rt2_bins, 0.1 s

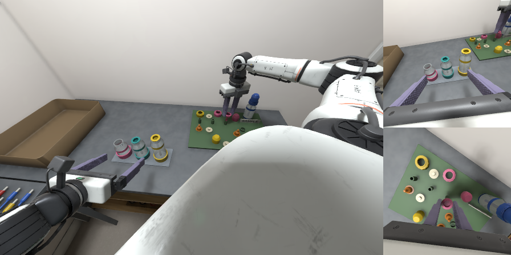R 346 -587 93, 0 0 -100, -49 -87 0, 36. L 458 -65 133, 48 -66 -57, -81 -59 0, 128. Base. Head -47 45. Camera 125 -59 528, 48 -51 -71, -73 -68 0

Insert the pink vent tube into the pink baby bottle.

0 128 128 136 128 128 128 189 128 128 128 128 128 128 0 128 128 128 128 128
